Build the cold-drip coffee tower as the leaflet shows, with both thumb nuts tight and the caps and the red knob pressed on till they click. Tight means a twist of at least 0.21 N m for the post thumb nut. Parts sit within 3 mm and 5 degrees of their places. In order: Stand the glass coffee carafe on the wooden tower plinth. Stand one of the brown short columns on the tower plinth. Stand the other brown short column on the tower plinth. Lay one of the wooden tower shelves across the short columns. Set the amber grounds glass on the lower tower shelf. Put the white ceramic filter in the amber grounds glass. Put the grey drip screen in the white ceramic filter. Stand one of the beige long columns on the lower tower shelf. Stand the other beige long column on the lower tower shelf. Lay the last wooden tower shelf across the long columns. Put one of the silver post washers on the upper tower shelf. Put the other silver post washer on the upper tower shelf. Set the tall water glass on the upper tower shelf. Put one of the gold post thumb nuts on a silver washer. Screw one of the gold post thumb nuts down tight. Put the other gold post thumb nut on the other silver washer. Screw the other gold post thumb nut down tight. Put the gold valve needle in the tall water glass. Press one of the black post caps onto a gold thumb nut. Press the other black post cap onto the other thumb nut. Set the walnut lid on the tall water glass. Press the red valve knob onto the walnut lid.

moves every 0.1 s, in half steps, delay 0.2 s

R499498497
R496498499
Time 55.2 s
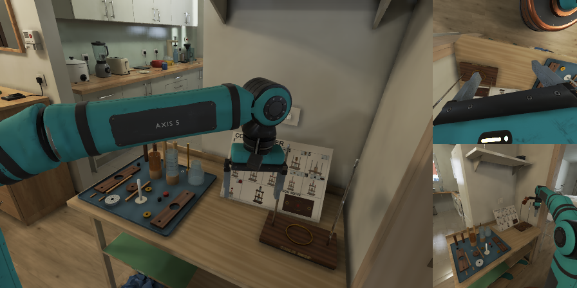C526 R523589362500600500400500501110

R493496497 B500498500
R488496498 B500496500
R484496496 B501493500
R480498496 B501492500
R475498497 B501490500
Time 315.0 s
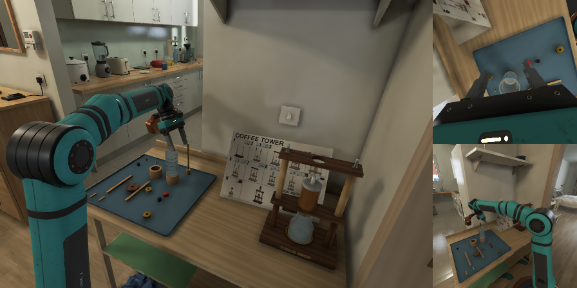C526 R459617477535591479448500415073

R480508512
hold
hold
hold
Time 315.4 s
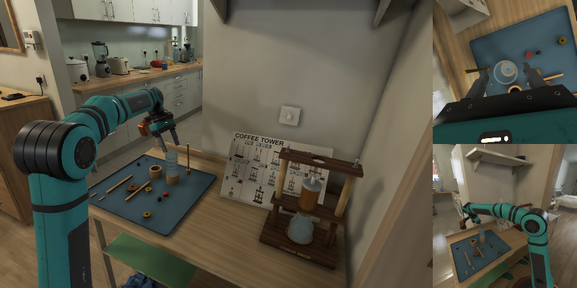C526 R452621481537591479450500414073

hold
hold
R501498498
hold
hold
R501498498
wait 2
R501506498
R500516500
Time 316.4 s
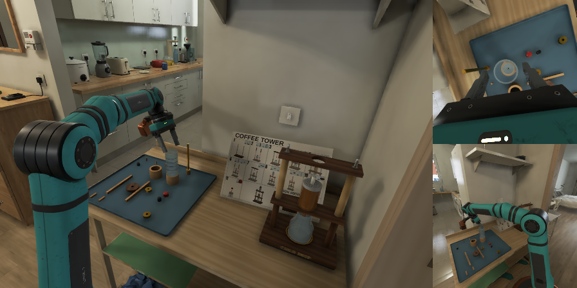C526 R453621481537591479450500414073

R500532500
R500540500
R501538498
R501528498
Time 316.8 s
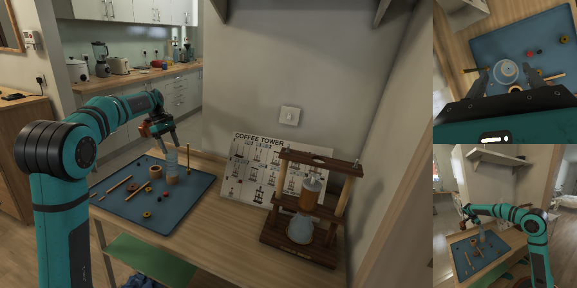C526 R453625481537591479450500414073

R499514497
R499504497
hold
hold
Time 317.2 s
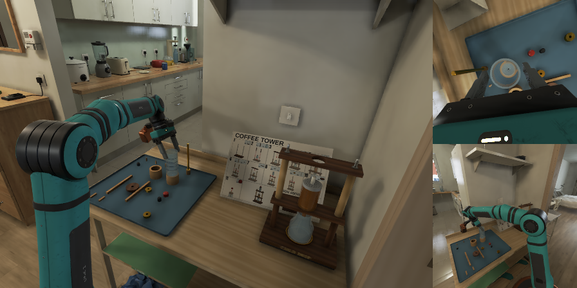C526 R453630481537591479450500414073

R501498498500500500474
hold
hold
hold
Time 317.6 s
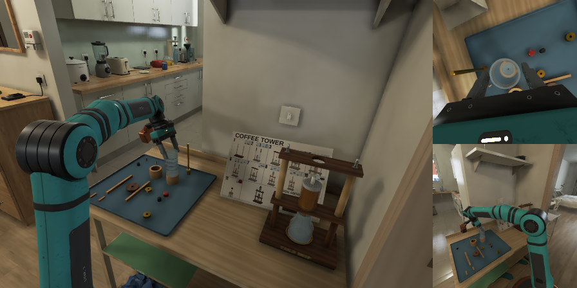C526 R453630481537591479450500414057

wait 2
R499480497
R499462497
R499432497
R501412498
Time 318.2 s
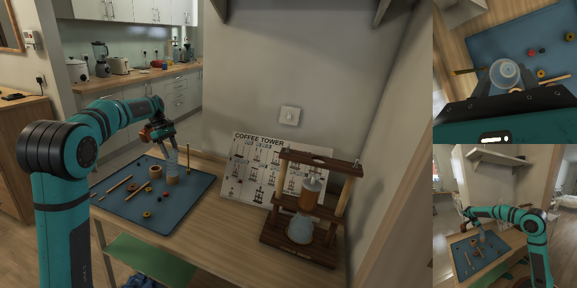C526 R453628481536591479450500414057

R506404496
R517406489
R542410475
R566412463
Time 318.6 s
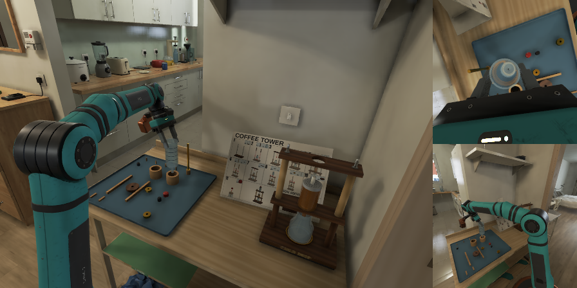C526 R454613481536591479450500414057

R587416452
R596420447503500499500
R600424447
R601426445
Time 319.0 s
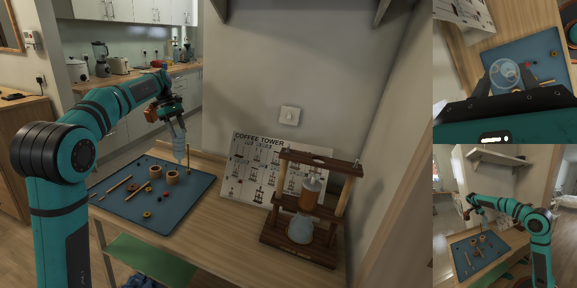C526 R468598474536591479450500414057

R601426445
R602426443501500498500
R602428443
R603428444
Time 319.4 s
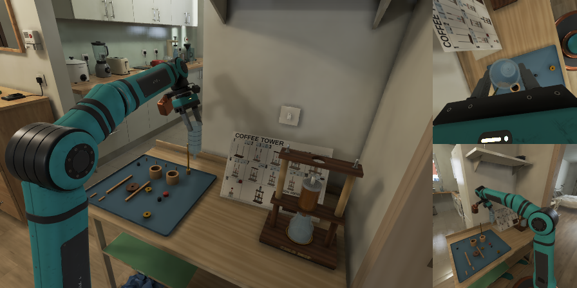C526 R485586464536591480450501414057

R603430444501500498500
R603430445
R603430444501500498500
R603430444501498498500
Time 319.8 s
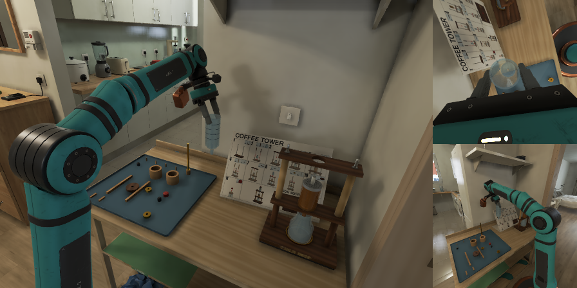C526 R504574454536591481450502414057

R603430444
R602430443501500496500
R602430443
R602432443
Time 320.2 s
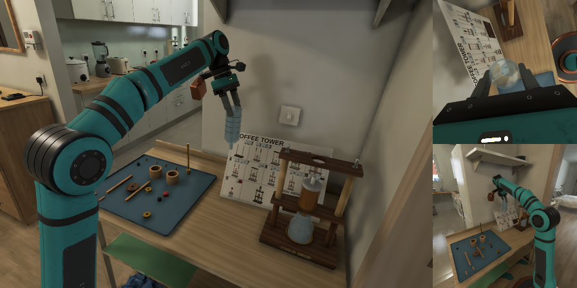C526 R522562445537591482451502413057

R602432441501500498500
R603434439
R602434437
R603438435
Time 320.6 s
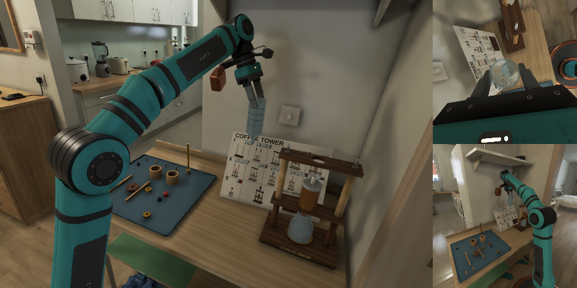C526 R540551435537591482450503413057

R601442432
R600446425
R596452417
R593460410496502499500
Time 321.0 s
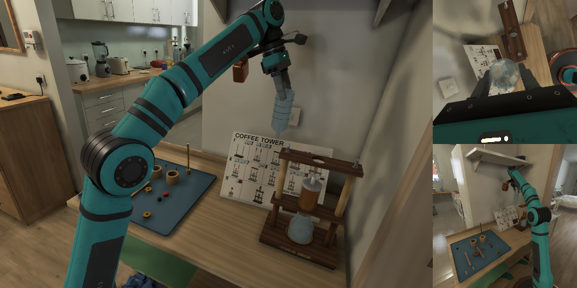C526 R559541423537591483450504413057

R586472405496502500500
R577488408494504500500
R558506422
R540522441496502499500
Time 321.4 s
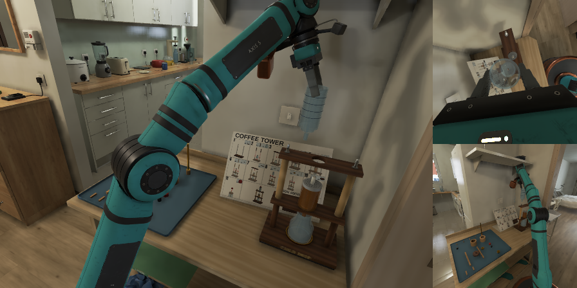C526 R575536407537591481450502414057

R518530464
R506530485
R500520496
hold
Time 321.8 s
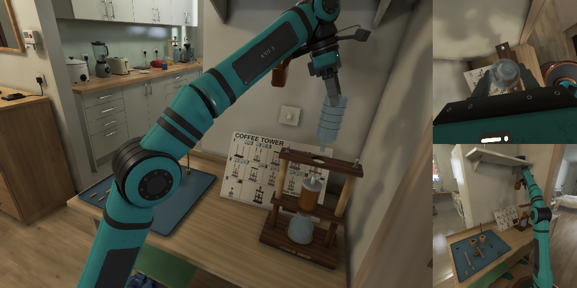C526 R580541399537590479449500414057

hold
hold
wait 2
R494496498
hold
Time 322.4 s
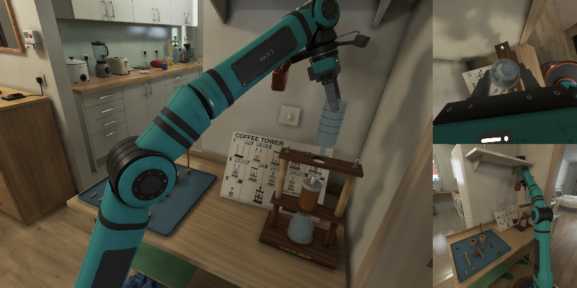C526 R580542399537591479449500414057

hold
hold
R497496497
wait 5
R496498499
R496504499499500502500
R496508499
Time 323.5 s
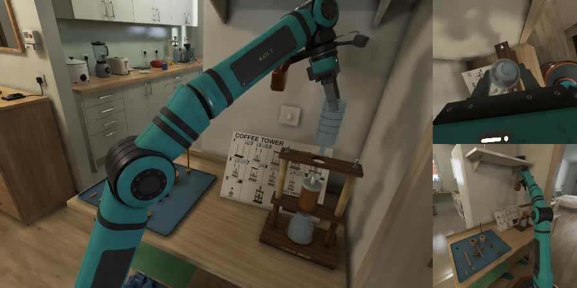C526 R580542399537591479449500414057

R497510497
R497508497
R497508497
R497508497
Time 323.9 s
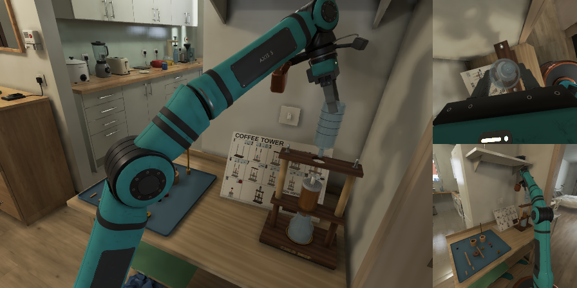C526 R580544399536591478449500414057

R497508497
R497508497
R496510499
R496510499
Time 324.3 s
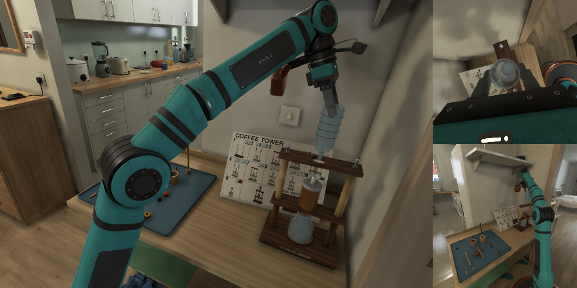C526 R580546399536591478449500414057

R496508499
R497508497
R499510497
R499510497
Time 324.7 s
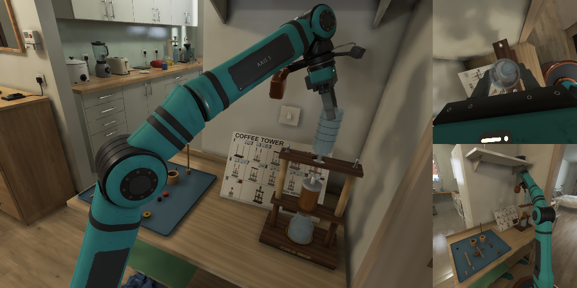C526 R580549399536591478449500414057

R497510497
R496508499
R497508497
R496508499
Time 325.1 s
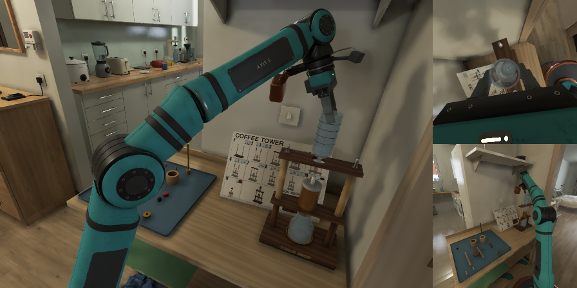C526 R580551399536591478449500414057

R497510497
R497508497
R497508497
R497508497
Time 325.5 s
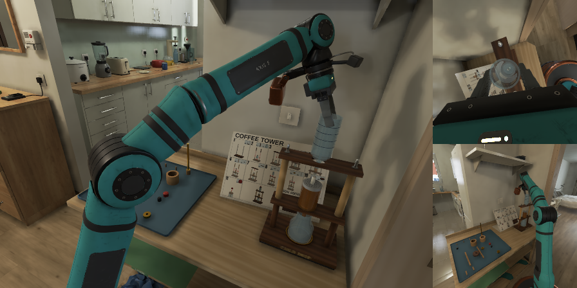C526 R580554399536591478449500414057

R496510499
R496510499
R496510499
R499508497
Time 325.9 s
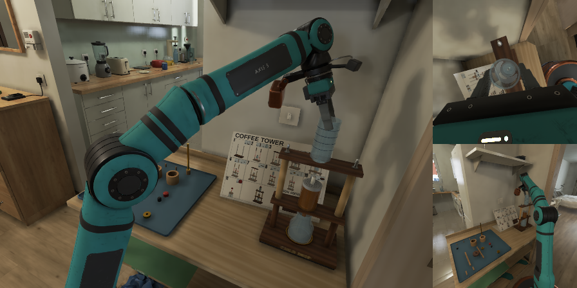C526 R580556399536591478449500414057

hold
hold
hold
R497498497500500500513
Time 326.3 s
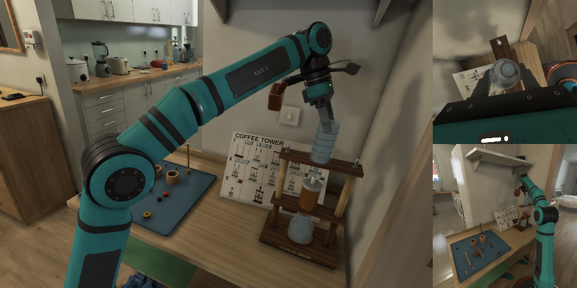C526 R580557399536591478449500414057

hold
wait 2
R498496499
hold
hold
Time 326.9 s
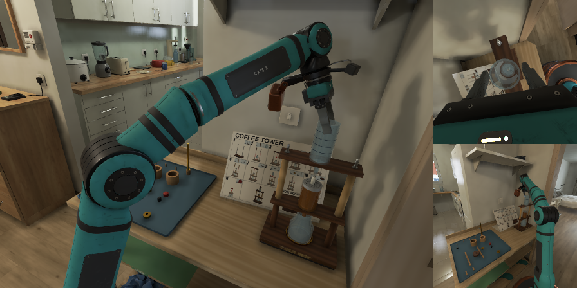C526 R580558399536591478449500414070

hold
hold
R483502504500502500500
R467510513501502503500
R442522529503502503500
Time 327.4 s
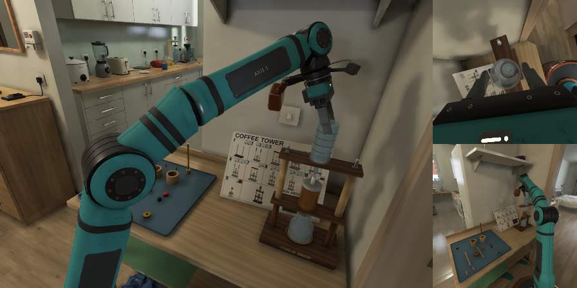C526 R580558400536591478449500414070

R423532539504504506500
R405544545504504506500
R394554547504506506500
R388560545506506507500
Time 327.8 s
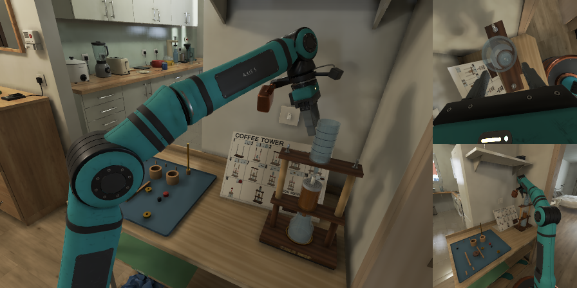C526 R568563406533592479447500415070

R388564545505506508500
R389568543507506509500
R391570543505506508500
R390570541507508509500
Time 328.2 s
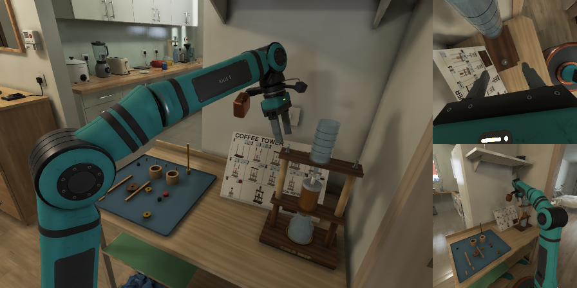C526 R549575414529594480444500417070

R390570539507508509495
R390570539507508509500
R390572539507506509497
R389572538505506508500
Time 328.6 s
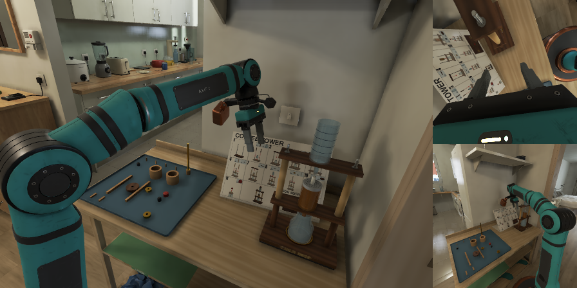C526 R530588422524595482440500420065

R390572539507506509496
R390572539508506507500
R390572539508506507496
R390572539508508507500
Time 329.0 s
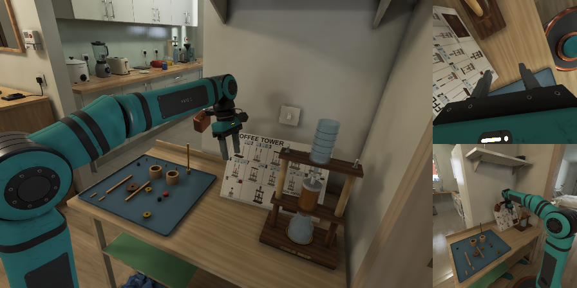C526 R511601429519597484437500423058

R390570539507508509496
R392572540507508509500
R392572540507506509496
R392572542508506507500
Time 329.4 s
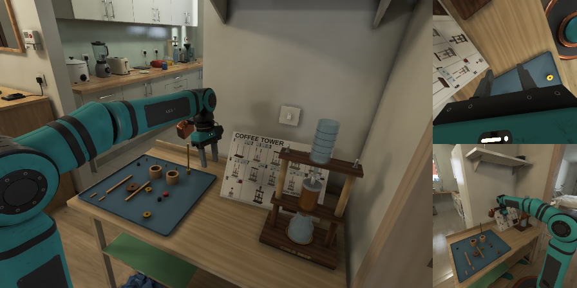C526 R492614436514598487433500426050

R390572539508506507500
R390572539508506507500
R390572539508506507500
R392572542508508507500
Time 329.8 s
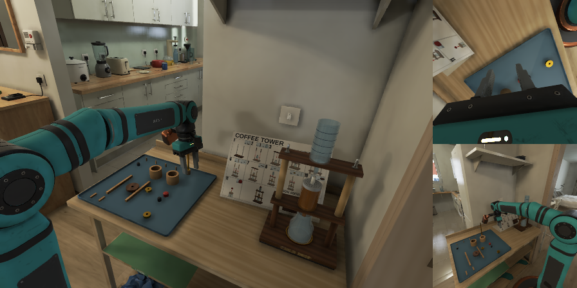C526 R473628444510599490430500428046

R392572542508508507500
R392572542507508509500
R392572542507506509500
R393572542508506507500
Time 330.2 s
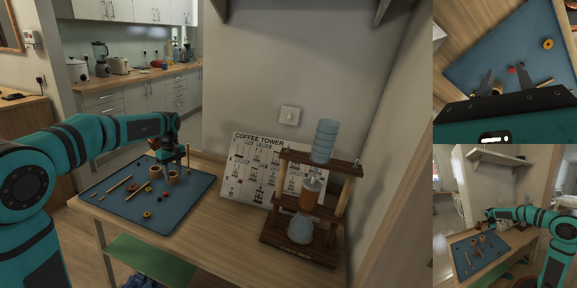C526 R455641451506600494427500432046

R396572541508506507500
R405564536509506505500
R417556530506506507500
R439540524505504504500
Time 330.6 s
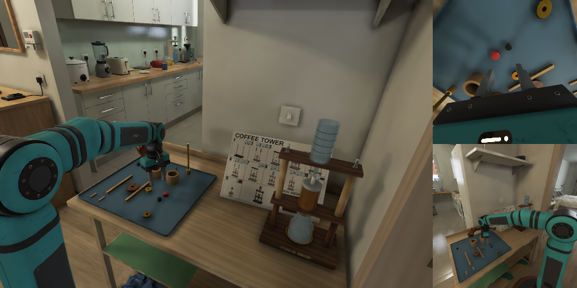C526 R436654458502600497424500434046

R459526516505502504500
R479512509
R490504503
hold
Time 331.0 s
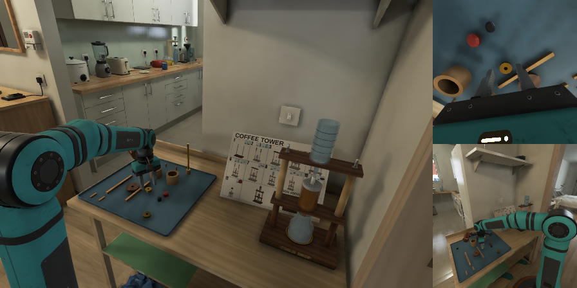C526 R428660461500600500423500436046

hold
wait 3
R503496499
hold
R503498499
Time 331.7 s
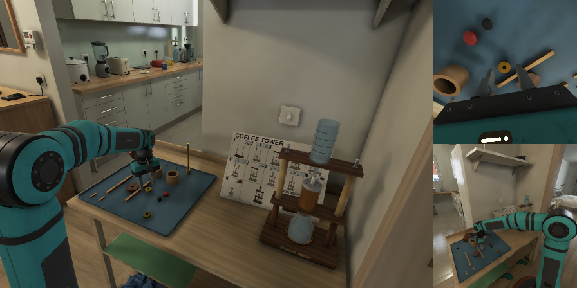C526 R427660462500600500423500436046

hold
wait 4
R500510500500502500500
R500522500
R500530500
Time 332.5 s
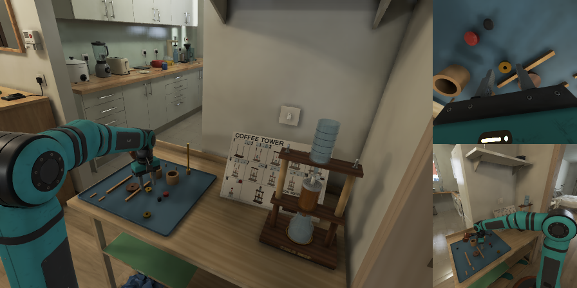C526 R428660462500600500423500436046

R499528497
R499520497
hold
hold
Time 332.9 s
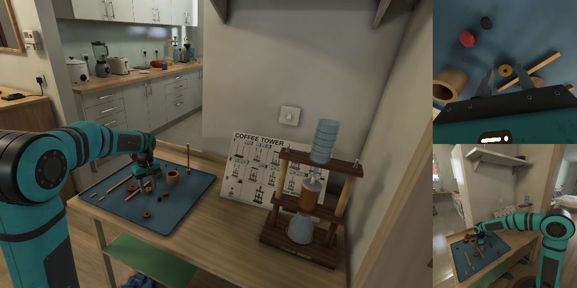C526 R428665462500600500423500436046

hold
R501496498500500500472
hold
hold
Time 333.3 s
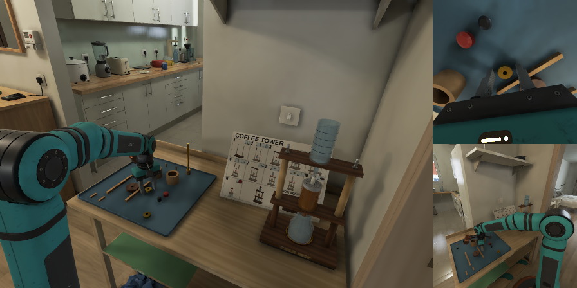C526 R428666462500600500423500436038

hold
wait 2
R501482498
R503462497
R518438488
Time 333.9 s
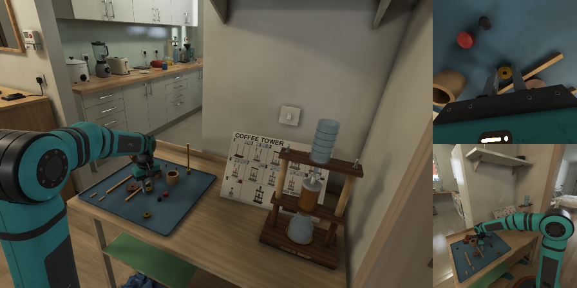C526 R428665462500600500423500436027

R535424477500502500500
R560416461500504500500
R579416451501506498500
R595420443501506498500
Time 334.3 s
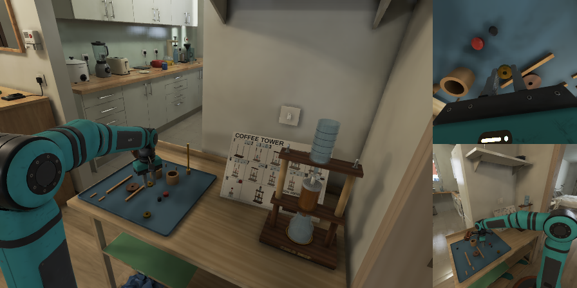C526 R433654459500600500422500437027

R600422440501506496500
R601424438501506496500
R601424438501506496500
R602426437499506497500
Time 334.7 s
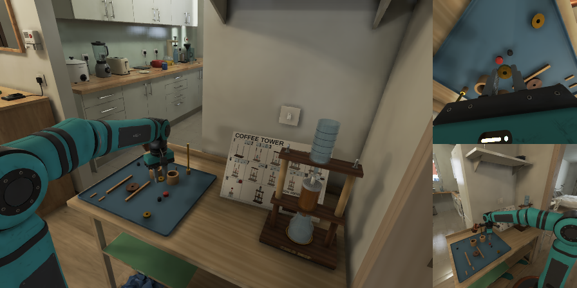C526 R450640449500600501420501440027

R604426437499508497500
R604428437499508497500
R604428437501508496500
R604430437501506496500
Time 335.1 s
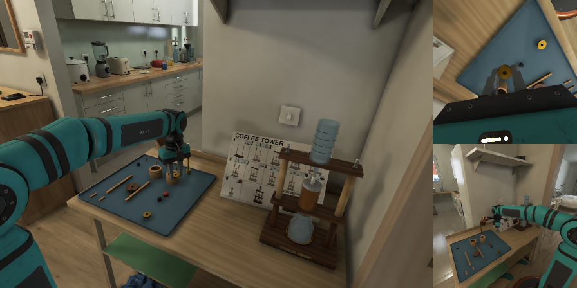C526 R468628438501600502417502444027

R604430437501506496500
R604430437500506496500
R604430435500506496500
R604430435500506496500
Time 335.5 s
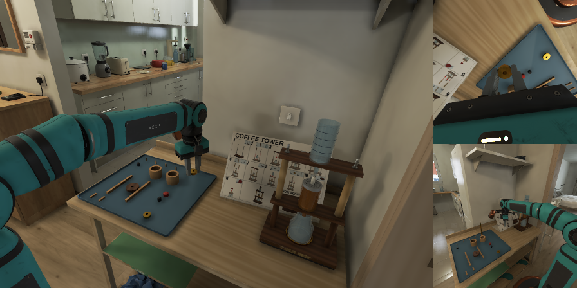C526 R486616427502600503415504447027

R604428435499508497500
R604428437499508497500
R606430438499508497500
R606430438501506496500
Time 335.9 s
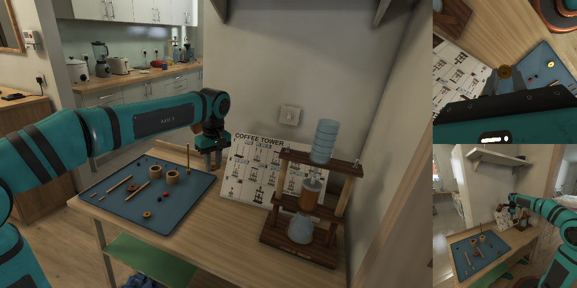C526 R504603416504600503413505450027

R606430438501506496500
R604430437501506496500
R605432440499508497500
R607432441499508497500
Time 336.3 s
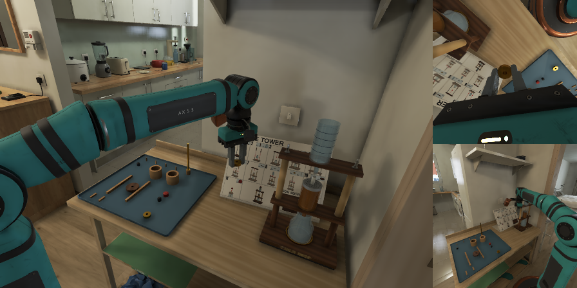C526 R523591405505600504412506454027

R609434439499506497500
R611438440499506497500
R613442441499506497500
R618446445499508497500
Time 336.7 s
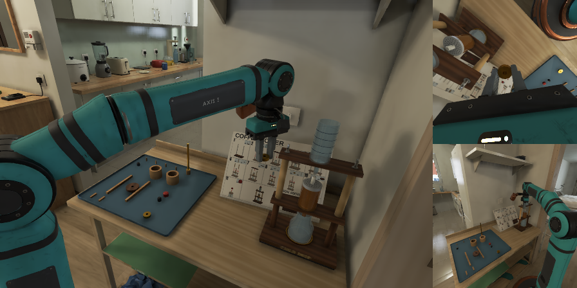C526 R541580395506600504410507457027

R622450451499508497500
R625456459499508497500
R627460470498506499500
R630466486497506503500
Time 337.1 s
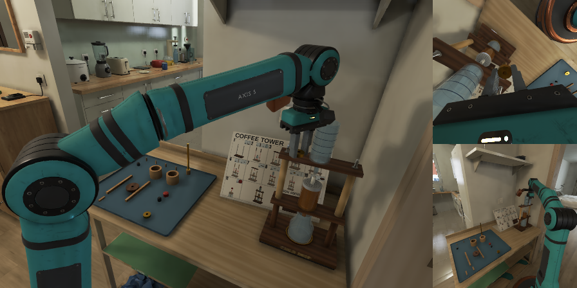C526 R563571386507600504408508462027

R632472502496506505500
R626484517495506507500
R617494526495506507500
R594508528495504507500
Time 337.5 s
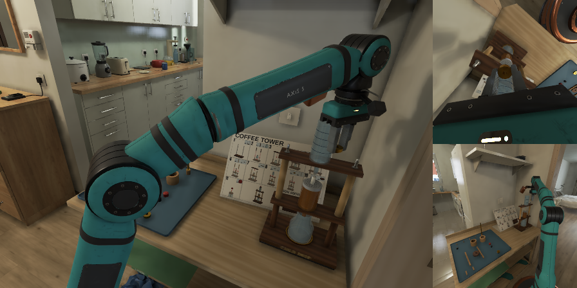C526 R586566385504600502406505465027

R572522526497504507500
R541530516
R519532507
R502520501
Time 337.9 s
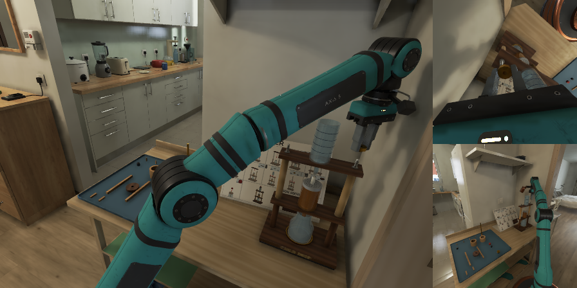C526 R600569390500600500406500467027

R498510499
hold
hold
hold
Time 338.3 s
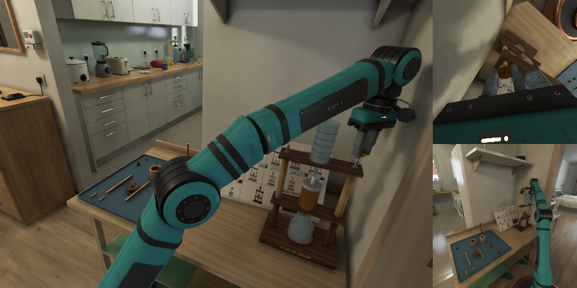C526 R601572390500600500405500467027

hold
hold
R496496499
R494494498
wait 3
R499498497
